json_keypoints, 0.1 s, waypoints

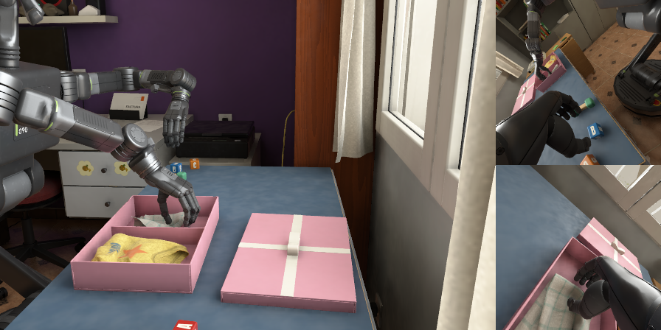R 583 -139 40, 0 0 -100, 99 13 0, 34, tips 15 22 124, 21 71 125, 4 71 126, -13 72 122, -28 74 109. L 398 317 125, 0 0 -100, -4 100 0, 50, tips 15 -15 124, 21 -79 125, 4 -79 125, -13 -80 122, -27 -82 109. Base. Camera 967 -1105 469, -20 94 -28, 98 21 -1
{"right": {"points": [583.1, -139.9, 160.3, 556.3, -143.0, 40.3, 609.5, -135.9, 40.3], "thumb": [15.3, 22.5, 124.5], "index": [21.1, 71.3, 125.3], "middle": [4.2, 71.1, 125.6], "ring": [-12.7, 72.2, 122.1], "little": [-27.5, 74.1, 109.0]}, "left": {"points": [397.4, 317.3, 245.2, 396.6, 352.2, 125.2, 399.0, 282.5, 125.2], "thumb": [14.9, -14.6, 124.3], "index": [20.6, -79.3, 125.1], "middle": [3.7, -79.4, 125.3], "ring": [-12.7, -79.6, 121.9], "little": [-27.4, -81.9, 108.9]}, "base": [0.0, 0.0, 0.000]}

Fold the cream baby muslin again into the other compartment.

{"right": {"points": [598.1, -138.7, 160.4, 571.3, -141.9, 40.4, 624.7, -134.7, 40.4], "thumb": [15.2, 22.6, 124.5], "index": [21.3, 72.3, 124.8], "middle": [4.2, 71.0, 125.7], "ring": [-12.6, 72.3, 122.0], "little": [-27.8, 74.6, 109.6]}, "left": {"points": [397.5, 317.3, 245.0, 396.6, 352.2, 125.0, 399.1, 282.3, 125.0], "thumb": [15.0, -14.9, 124.3], "index": [20.6, -78.9, 125.1], "middle": [3.7, -79.0, 125.3], "ring": [-12.6, -79.3, 121.9], "little": [-27.6, -81.5, 108.9]}, "base": [0.7, -0.1, 0.000]}
